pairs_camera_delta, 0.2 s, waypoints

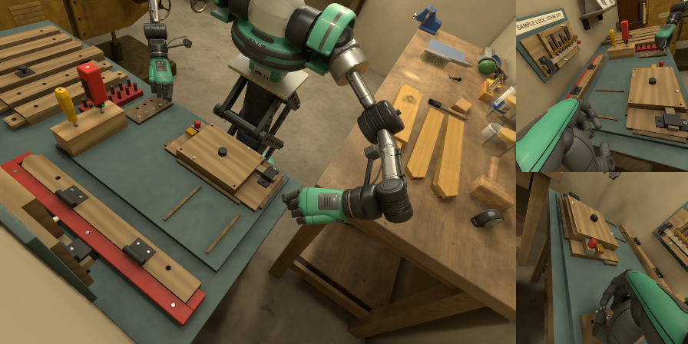R -329 -265 981, -17 68 71, 32 72 -62, 1, tips 17 34 106, 18 56 108, 6 43 70, -10 41 62, -22 40 56. L 101 79 650, -23 28 93, 97 13 21, 12, tips 18 -28 107, 18 -66 108, 7 -44 74, -10 -40 66, -21 -39 59. Base. Camera 1515, 21 -61 -77

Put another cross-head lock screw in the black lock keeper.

R: position x=+30 y=+13 z=-24 rotation rx=+1.3 ry=-1.4 rz=-2.2 grip=-1 thumb thumb_x=+0 thumb_y=+1 thumb_z=-1 index index_x=+0 index_y=-3 index_z=-1 middle middle_x=+0 middle_y=+0 middle_z=+0 ring ring_x=+0 ring_y=+0 ring_z=+0 little little_x=+0 little_y=+0 little_z=+0 | L: position x=+0 y=+1 z=+0 grip=+1 thumb thumb_x=+0 thumb_y=+0 thumb_z=+1 index index_x=+0 index_y=+1 index_z=+1 middle middle_x=+0 middle_y=+0 middle_z=+0 ring ring_x=+0 ring_y=+0 ring_z=+0 little little_x=+0 little_y=+0 little_z=-1 | base forward=+0 left=+0 turn_left=+0.0
